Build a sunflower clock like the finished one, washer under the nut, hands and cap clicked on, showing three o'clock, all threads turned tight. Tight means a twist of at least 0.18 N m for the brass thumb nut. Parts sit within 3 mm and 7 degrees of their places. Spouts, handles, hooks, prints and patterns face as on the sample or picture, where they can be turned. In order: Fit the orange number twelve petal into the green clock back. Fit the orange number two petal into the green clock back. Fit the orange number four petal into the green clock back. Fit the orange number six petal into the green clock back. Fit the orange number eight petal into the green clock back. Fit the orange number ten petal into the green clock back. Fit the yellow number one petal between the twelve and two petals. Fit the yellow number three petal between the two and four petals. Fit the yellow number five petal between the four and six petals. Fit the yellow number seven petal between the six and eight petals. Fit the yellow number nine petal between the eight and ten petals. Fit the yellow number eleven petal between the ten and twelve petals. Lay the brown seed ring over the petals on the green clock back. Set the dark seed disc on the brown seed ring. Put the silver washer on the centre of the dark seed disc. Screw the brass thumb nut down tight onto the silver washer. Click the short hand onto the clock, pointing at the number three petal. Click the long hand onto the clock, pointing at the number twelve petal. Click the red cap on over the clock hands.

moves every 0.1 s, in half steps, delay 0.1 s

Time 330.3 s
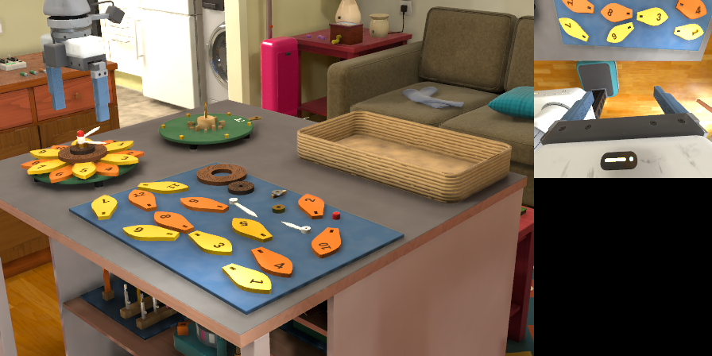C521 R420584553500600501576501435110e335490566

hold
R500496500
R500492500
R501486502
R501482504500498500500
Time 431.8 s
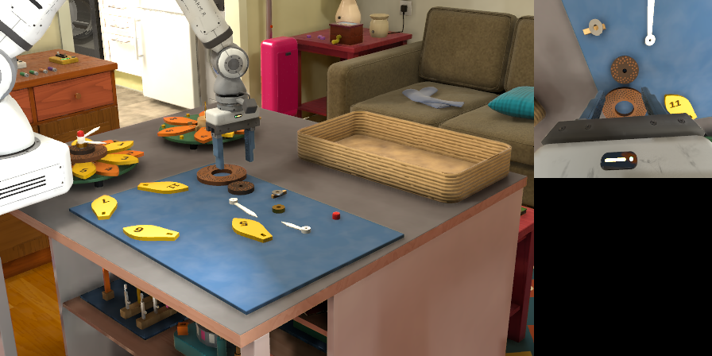C521 R480639637500600501417501445066e431503624

R517500387498498501500
R517500387
R515500389500498500500
R515500389500498500500
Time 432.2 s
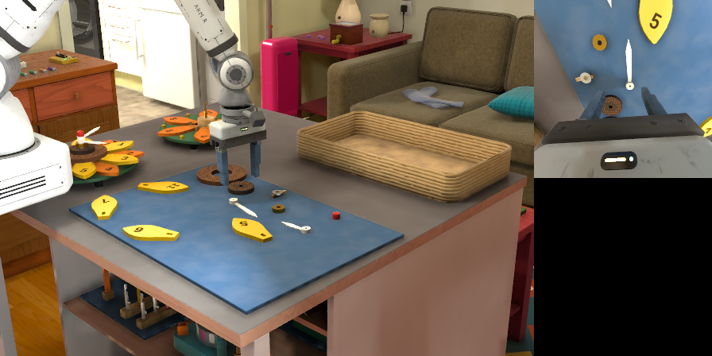C521 R484639613500600500417500444066e433503610

R516500391498498501500
R512502400498498501500
R510506416
R507512439
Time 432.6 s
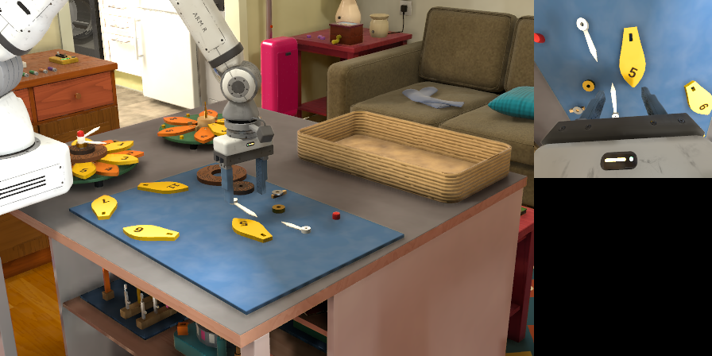C521 R487639590500600501418500442066e434505597

R506516463
R503516482
R503512495
R502504499499498498500
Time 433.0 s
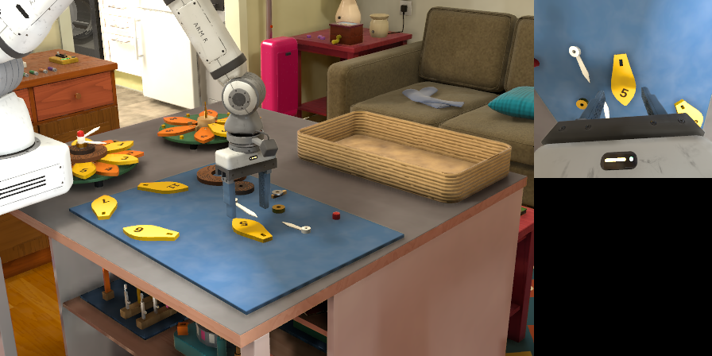C521 R488643581499600500418500442066e436508591

R500500500
R500500500500500500500
hold
hold
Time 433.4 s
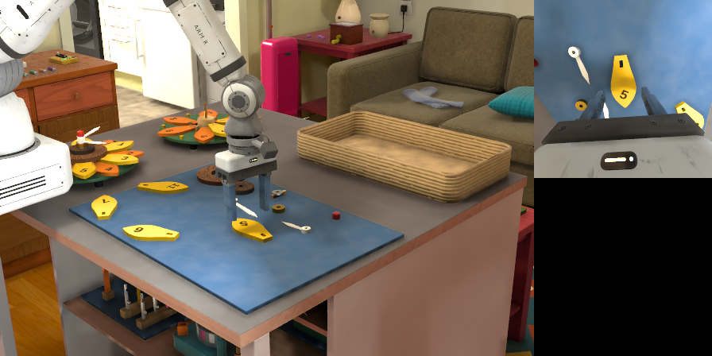C521 R488643580500600500419500442066e436509591

hold
R498506501
R498516499
R499526498
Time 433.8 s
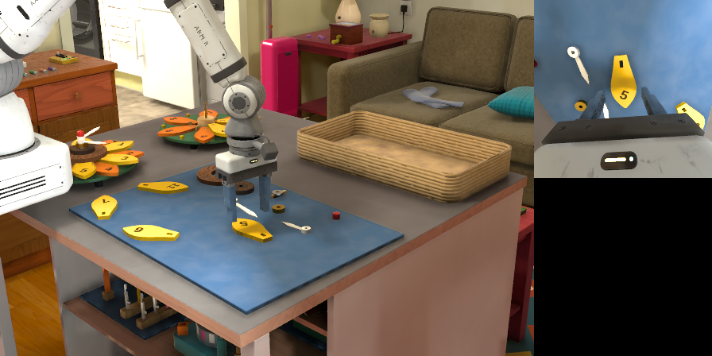C521 R488644581500600500419500442066e437509591

R499530498
R500528500
R500522500
R500512500
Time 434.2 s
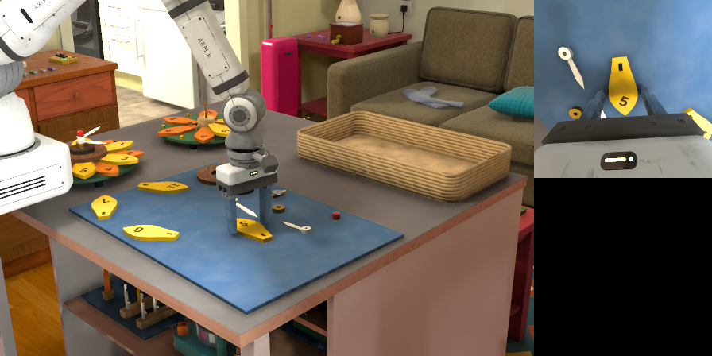C521 R488650580500600500419500442066e440513590

R500504500
hold
R498500501500500500460
R500500500500500500460
R500500500500500500460
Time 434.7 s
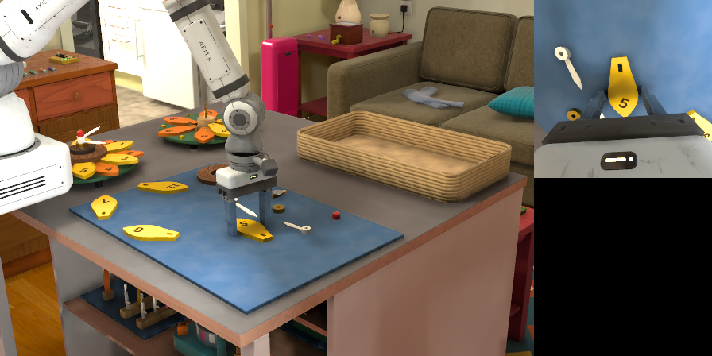C521 R488651580500600500419500442060e441514590

R500500500500500500460
R500500500500500500490
R500500500500500500490
R500500500500500500490
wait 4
R500490500
R499476502
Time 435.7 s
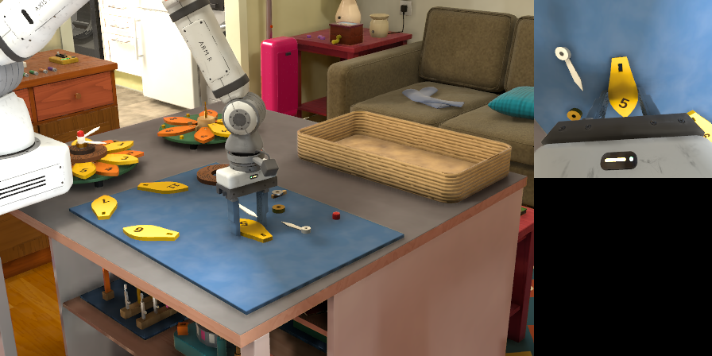C521 R488651580500600500419500442052e441514590

R495460512500494500500
R491448526500488500500
R486446550500480500500
R478452573500472500500
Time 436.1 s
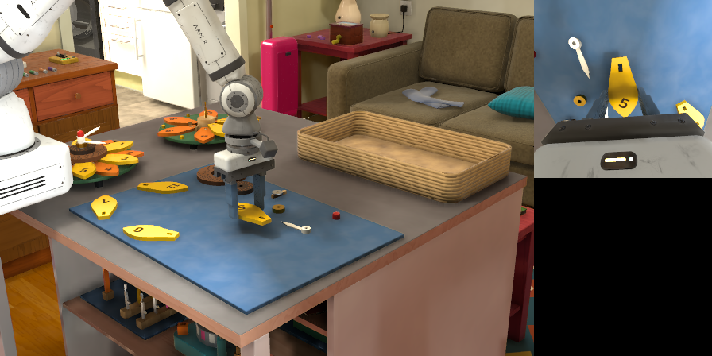C521 R487642584500600500423500437052e436508592

R472466590500462500500
R469482601501458502500
R469494607501456502500
R469498607500456500500
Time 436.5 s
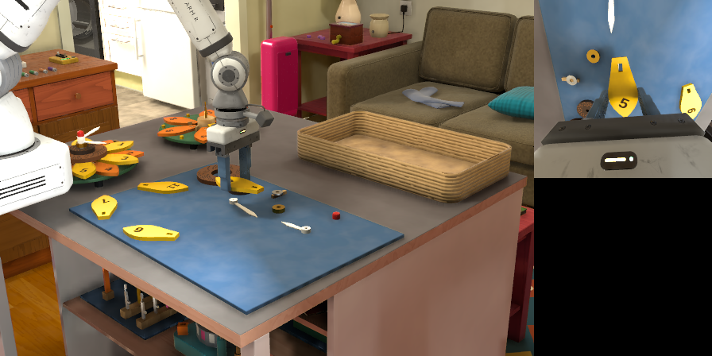C521 R481636604500600500443500418052e430501603

R467500608500456500500
R465500606500456500500
R467500608502456499500
R467500608502456501500
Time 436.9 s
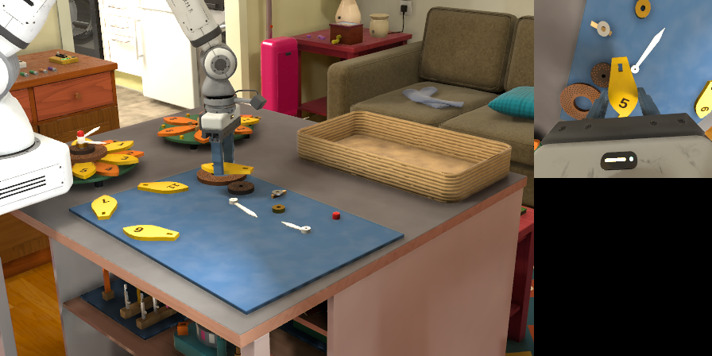C521 R473636627500600499473499404052e427498617

R467498608501456502500
R467498608500456500500
R467500608502456499500
R467500606502456501500
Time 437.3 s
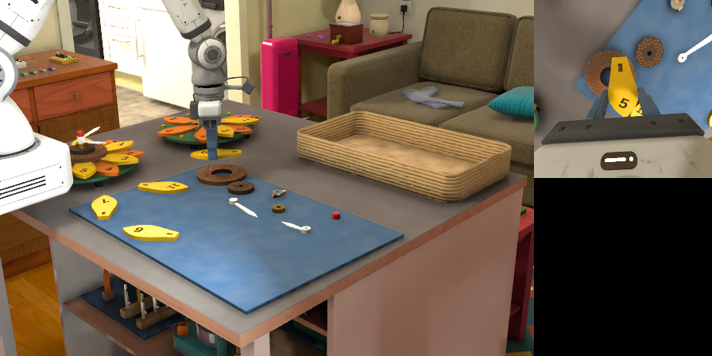C521 R466636650500600499507499400052e423498630

R469500605501456502500
R467500608500454500500
R467500608502454499500
R467498606502456499500
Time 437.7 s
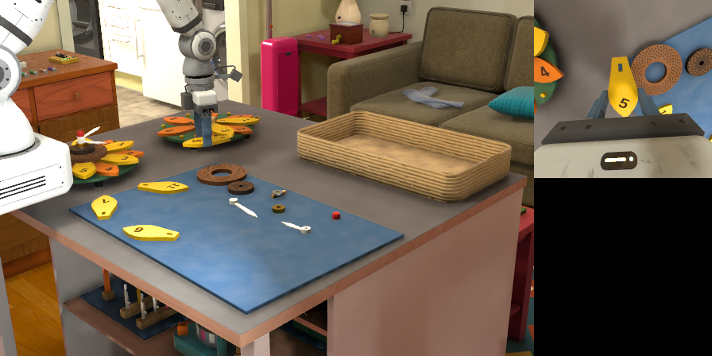C521 R459636673500600499540499408052e418499643

R467498608500456500500
R467500608501456502500
R467500606501456502500
R467500601502458499500
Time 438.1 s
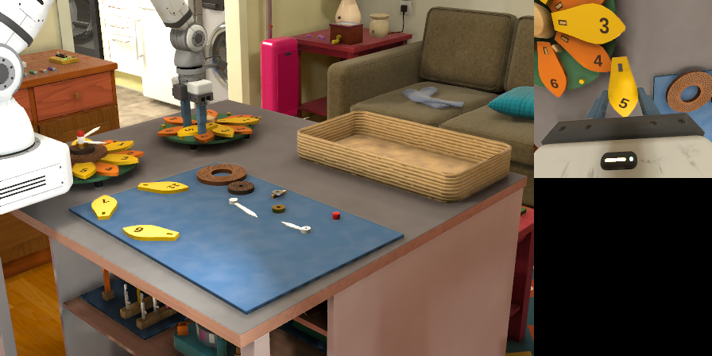C521 R452636696500600499567500426052e413503655

R471502594502462499500
R476508580500466500500
R483512557500476500500
R488516537502486499500
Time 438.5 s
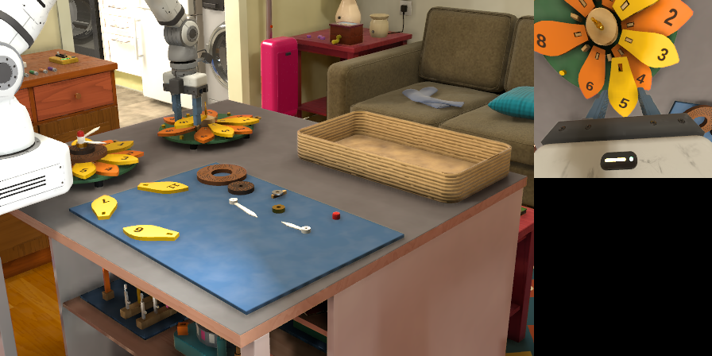C521 R446637715500600499585500447052e409508666

R494514516502492501500
R499510504
R500506500500500500500
hold
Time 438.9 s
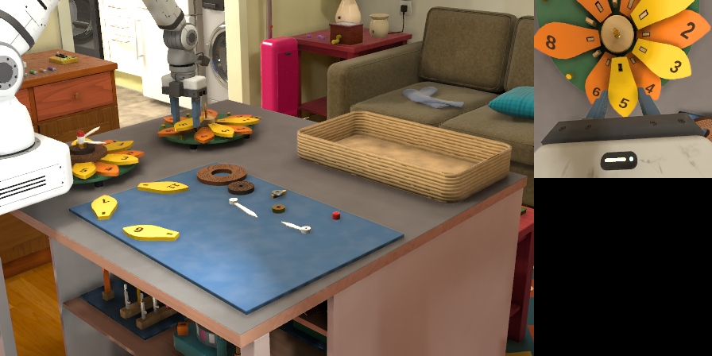C521 R445640718500600500588500452052e409511669

hold
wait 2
R500504500
R500508500
R500512500
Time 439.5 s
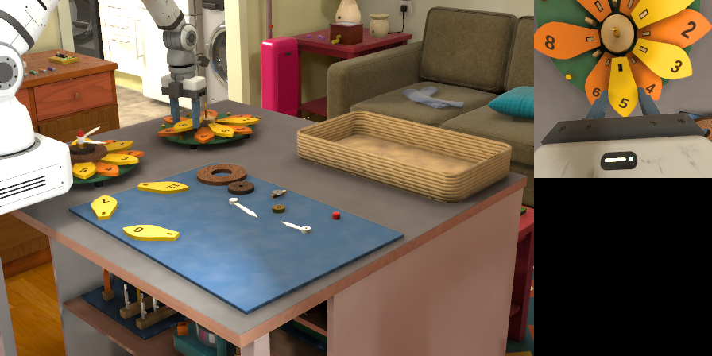C521 R445641718500600500587500451052e409512670

R500512500
R499512498
R499512498
R500510500
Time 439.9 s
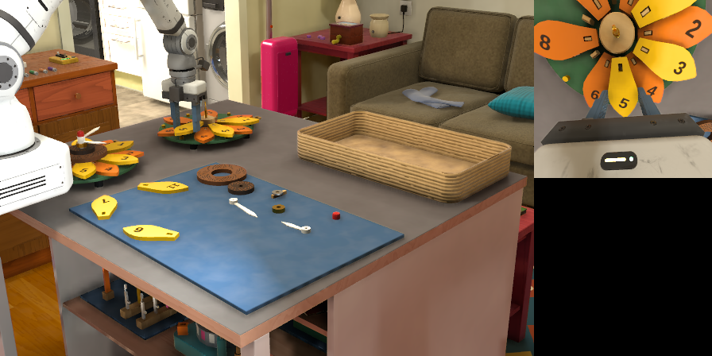C521 R445643718500600500587500451052e410513671

R500506500500500500514
hold
R500502500
hold
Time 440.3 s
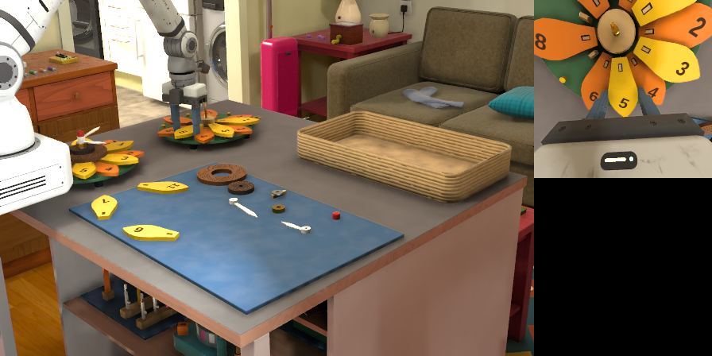C521 R445645718500600500587500451054e410514671

hold
hold
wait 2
R500490500
R500480500
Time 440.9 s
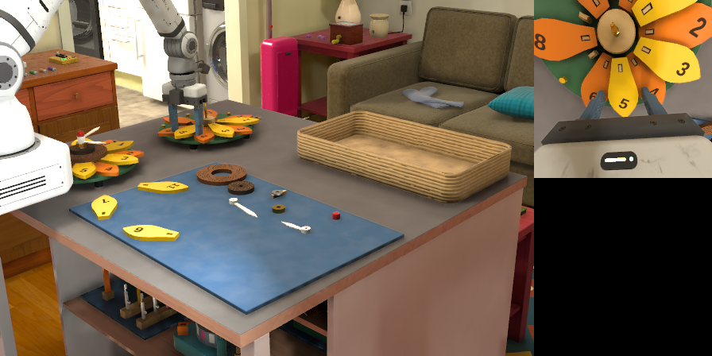C521 R445645718500600500587500451066e410514671

R499464498
R499450498
R500438500
R500434500
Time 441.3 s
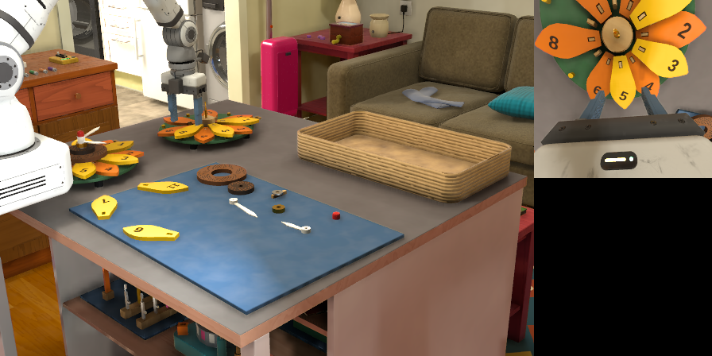C521 R445636718500600500587500451066e408510669

R500438500
R500446500
R500460500
R500472500
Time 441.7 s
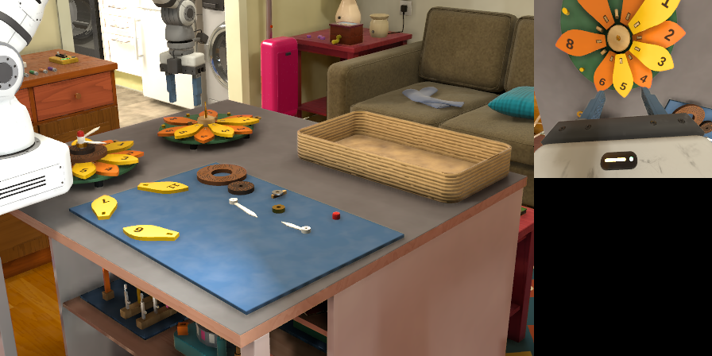C521 R445624718500600500587500451066e405503663

hold
R500496500
hold
hold
B497500500
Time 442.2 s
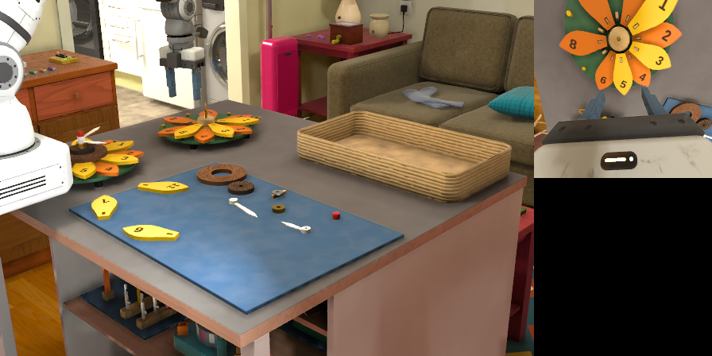C521 R445621718500600500587500451066e404502662

B487500500
B474500500
B463500500
B455500500
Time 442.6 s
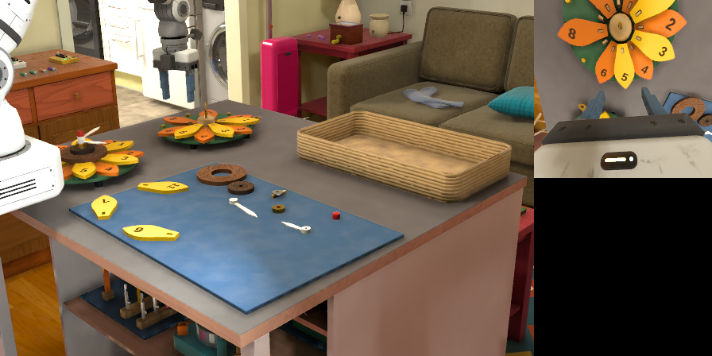C521 R439622713500600500587500451066e400502658

B451500501
B451500501
B455500501
B462500501
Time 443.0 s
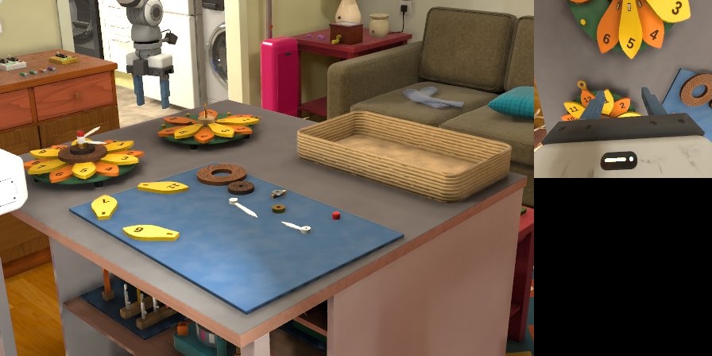C521 R425621698500600500587500451066e386502644

B474500501
B488500501
hold
hold
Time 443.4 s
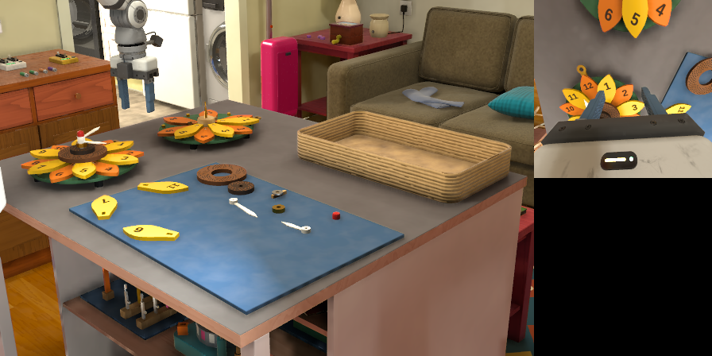C521 R419621691500600500587500451066e378502635

hold
hold
hold
R500496500 B500500500
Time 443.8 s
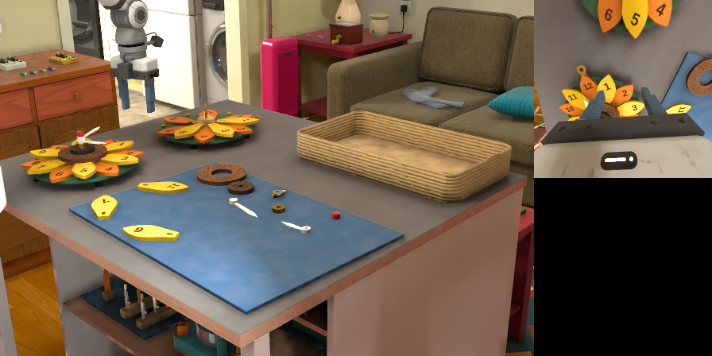C521 R419621691500600500587500451066e378502635

R500490500
R499484498
R499484498
R499488490500498500500
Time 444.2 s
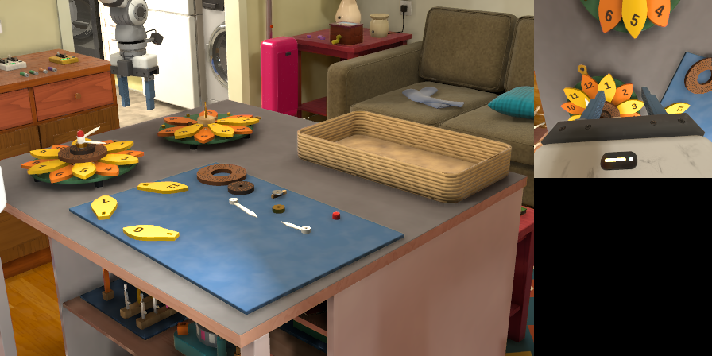C521 R419619691500600500587500451066e377501634

R498494478500494500500
R496496457500490500500
R493498440500484500500
R491498421500480500500
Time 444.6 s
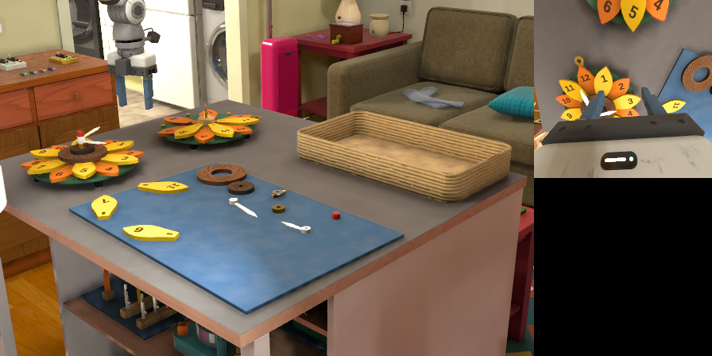C521 R418618685500600500590500457066e376498631

R491498413500478500500
R490500409500478500500
R489500407498478501500
R489498407498478501500
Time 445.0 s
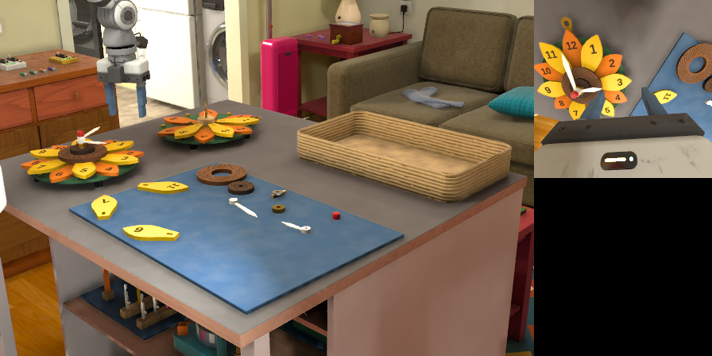C521 R416618666500600501596500472066e374491621

R489498407498478501500
R489500407500478500500
R490502409500478500500
R490510409498478499500
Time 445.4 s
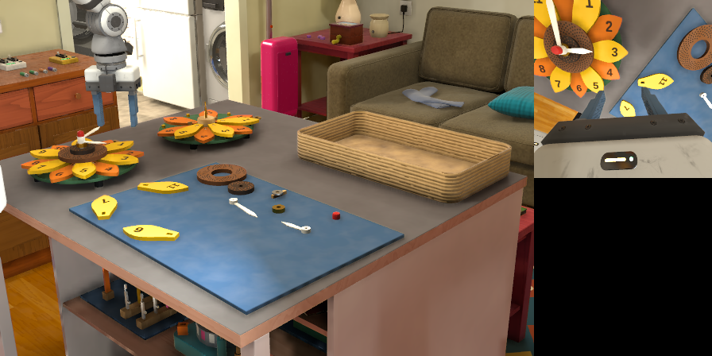C521 R414618646500600501599500488066e372486611

R490522409498478499500
R490538409498478501500
R492552409500478500500
R493564419500480500500
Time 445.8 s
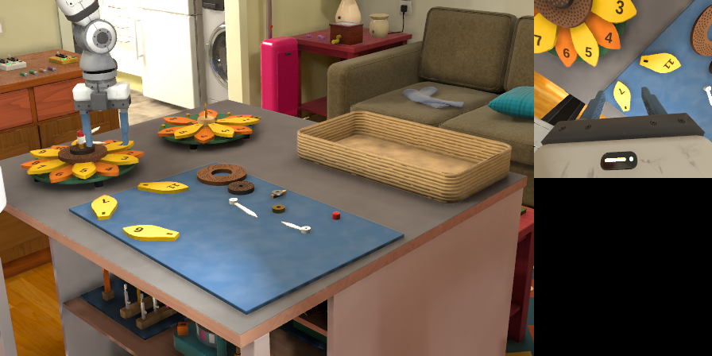C521 R412624627500600500600500505066e373484603

R492570431498482501500
R493566450498486501500
R495558468499492498500
R497542484
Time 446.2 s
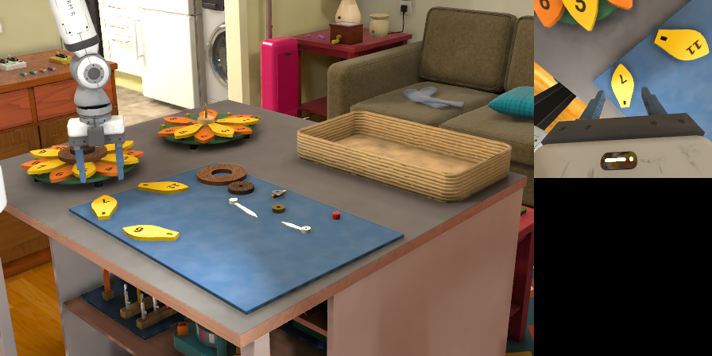C521 R410638613500600500599500517066e385490602

R499528496
R500514500500500500500
hold
hold
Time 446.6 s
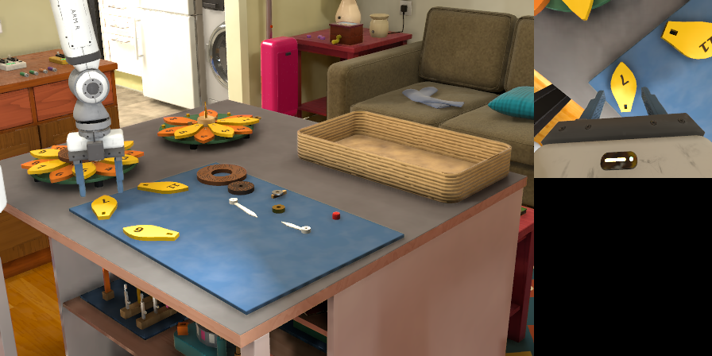C521 R410644612500600500598500517066e392494604

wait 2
R502508499
R502516499
R502524499
R502528501
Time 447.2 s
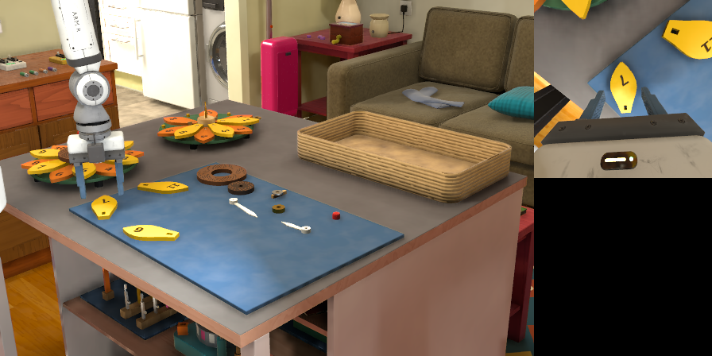C521 R410645612500600500598500517066e393496604

R500526500
R500520500
hold
R500502500
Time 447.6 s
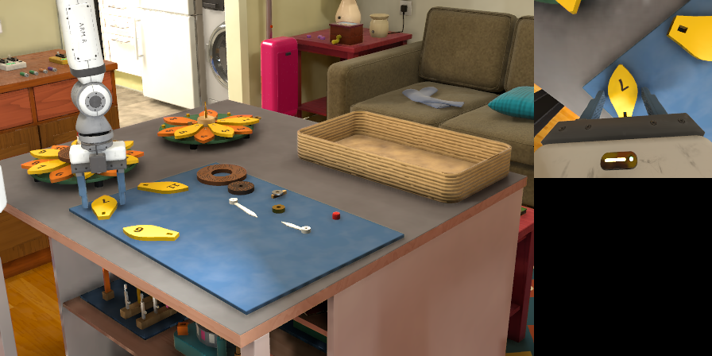C521 R411651612500600500599500517066e398500606

R500500500
R500500500500500500460
R500500500500500500460
R500500500500500500460
R500500500500500500460
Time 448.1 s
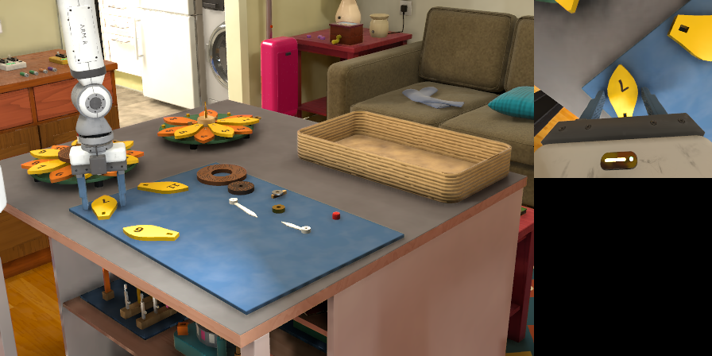C521 R411651612500600500599500517063e399500607

R500500500500500500460
R500500500500500500490
R500500500500500500490
R500500500500500500490
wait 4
R500490500
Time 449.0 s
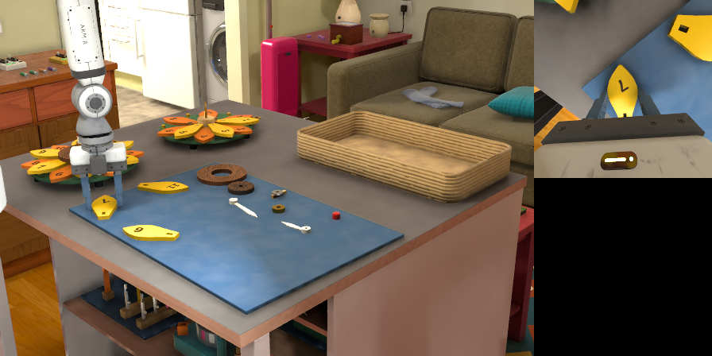C521 R411651612500600500599500517052e399500607

R500476500
R499454502500498500500
R500436508500496500500
R504424526498492501500
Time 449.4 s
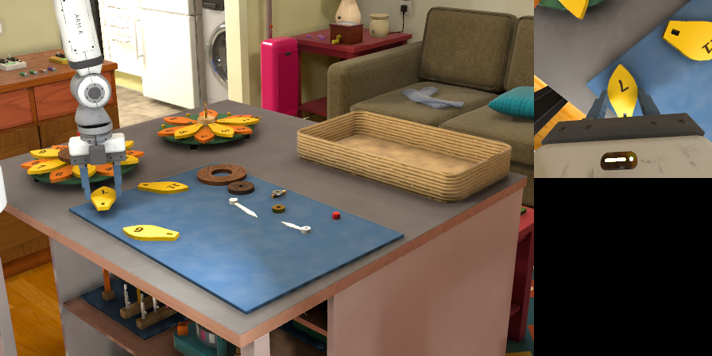C521 R411644613500600500598500518052e394496605

R509420545498486501500
R512424569500478500500
R515436585501472502500
R516456595501470502500
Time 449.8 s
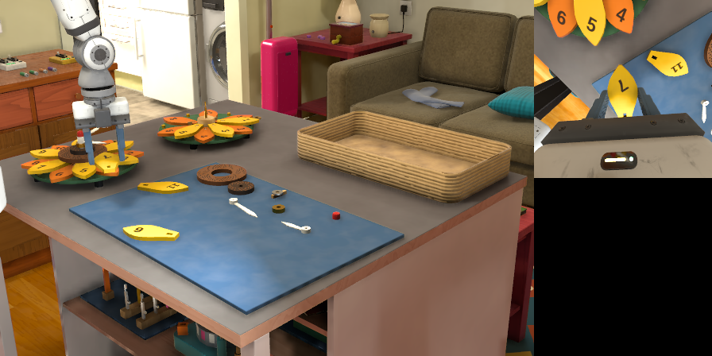C521 R413628624500600500595500531052e379486603

R517476601500468500500
R517490601502468499500
R517498601502468499500
R519500601502468499500
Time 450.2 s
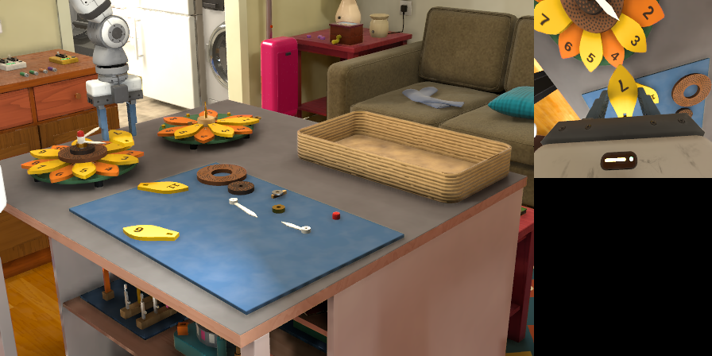C521 R416623645500600500585500552052e375487611

R517500601500466500500
R517500601501468502500
R517500601502468499500
R519500599502468499500
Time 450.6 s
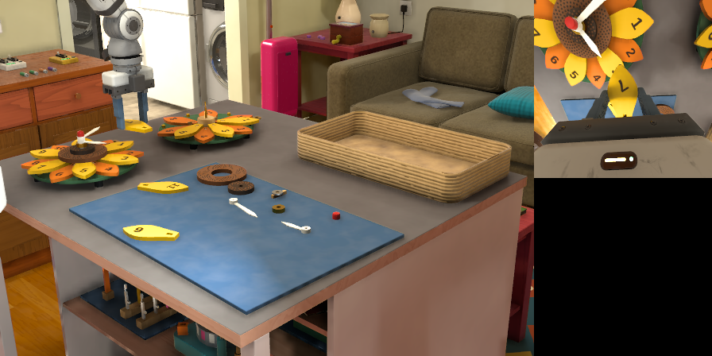C521 R420623667500600499570501571052e378494622

R517500599500468500500
R517500599500468500500
R517502601502468499500
R517500601502468499500
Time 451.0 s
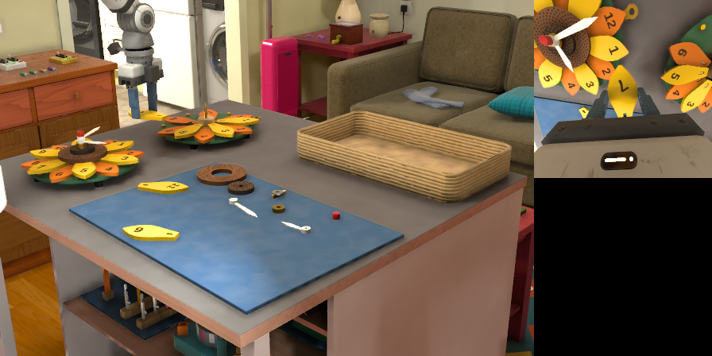C521 R424623689500600499550501586052e380502634

R517500599502468499500
R517500599500468500500
R517500599500468500500
R519506599502468499500
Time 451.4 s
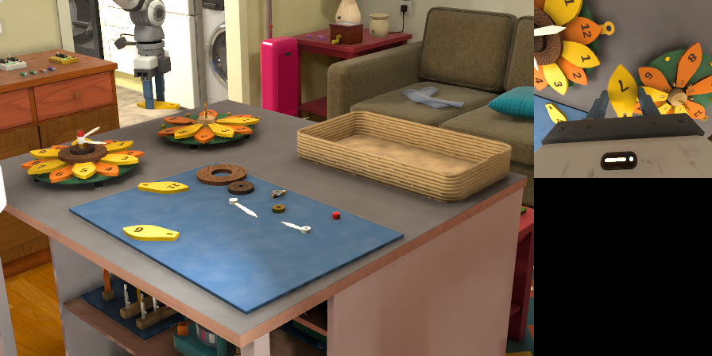C521 R427623711500600499528501596052e383514645

R518514597502468499500
R516528589502470499500
R513540578502476499500
R510544553502484499500
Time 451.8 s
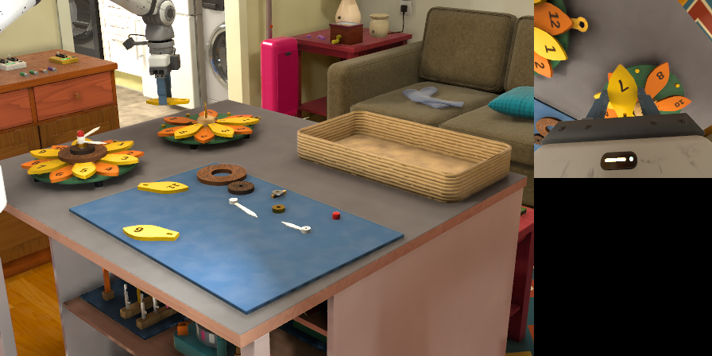C521 R431628731500600499505501600052e385532657

R506542534502490499500
R503534516500494500500
R502524506
hold
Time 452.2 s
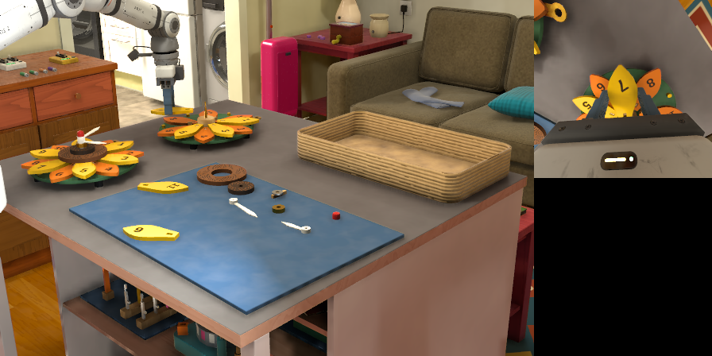C521 R432636738499600499498501600052e387547662

R499502498502500499500
hold
R500500500
hold
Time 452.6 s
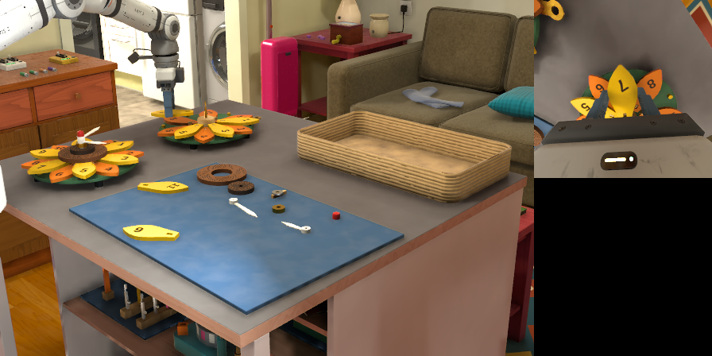C521 R432637737500600500498500600052e387547662

hold
hold
R501506504
R504514507
R504520507
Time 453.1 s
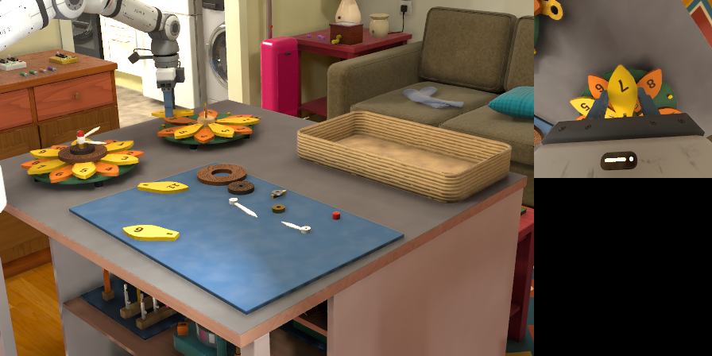C521 R432637738500600500498500600052e387548663

R503520503
R501520502
R500520500
R500516500
